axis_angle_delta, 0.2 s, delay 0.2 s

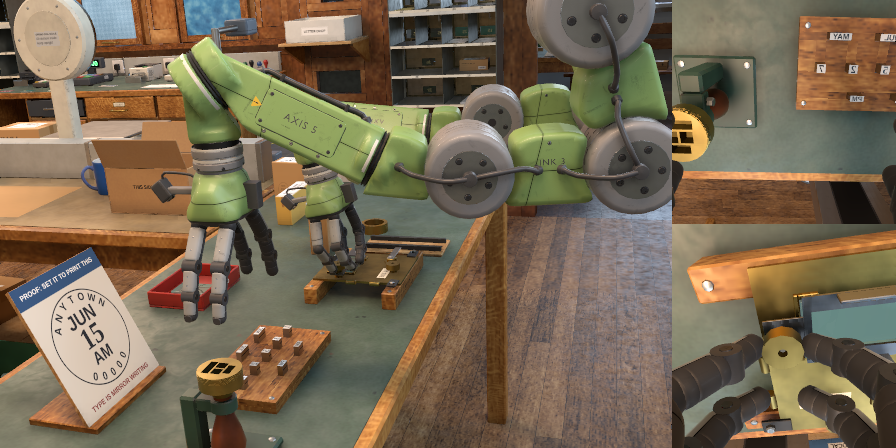R 484 -126 64, -22 2 -98, -10 -99 0, 21, tips 19 -19 147, 18 18 147, -18 16 146, -18 -17 146. L 483 285 185, 0 0 -100, 0 -100 0, 126, tips 18 74 147, 18 -74 147, -18 -74 147, -18 74 147. Base. Camera 55 1064 535, 33 -89 -30, -94 -33 -7

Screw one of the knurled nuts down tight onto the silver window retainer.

right position: 0.8 1.2 0.0; rotation: 0.00 0.00 -1.00 55.7; gripper: 0.3; thumb: 0.0 2.0 -0.9; index: 0.0 -2.6 -1.3; middle: 0.0 -2.4 -1.0; ring: 0.0 2.4 -1.0
left position: 0.0 0.0 0.0; rotation: 0.53 0.85 0.02 0.1
base: 0.0 0.0 0.0
